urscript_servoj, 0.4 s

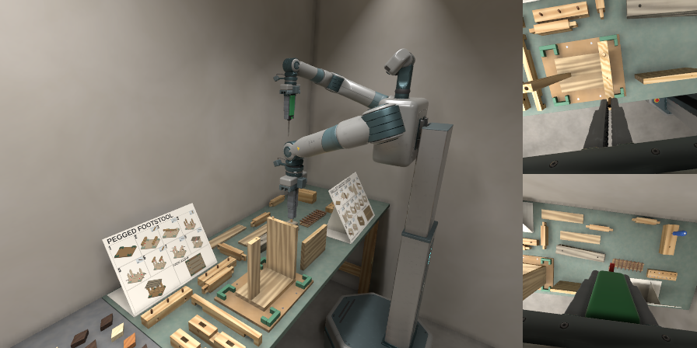R joints 111 -4 -82 69 108 -102 79, 571 144 629, 0 1 -100, -2 -100 -1, 42. L joints 64 113 -87 127 85 -68 16, 262 602 315, 0 0 -100, 1 -100 0, 6. Torso joints 931. Base. Camera -274 1532 823, 57 -77 -31, -80 -60 1
servoj([1.9435, -0.0779, -1.4313, 1.2116, 1.8830, -1.7832, 1.3728]) # right
rq_move(172) # right
servoj([1.1194, 1.9646, -1.5120, 2.2114, 1.4812, -1.1790, 0.2769]) # left
rq_move(243) # left
set_torso([0.931])
set_base([0.000, 0.000, 0.0000])

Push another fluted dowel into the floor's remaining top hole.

servoj([1.9448, -0.0780, -1.4305, 1.2109, 1.8838, -1.7842, 1.3726]) # right
rq_move(192) # right
servoj([1.1058, 1.9509, -1.5452, 2.2052, 1.4523, -1.1405, 0.2899]) # left
rq_move(255) # left
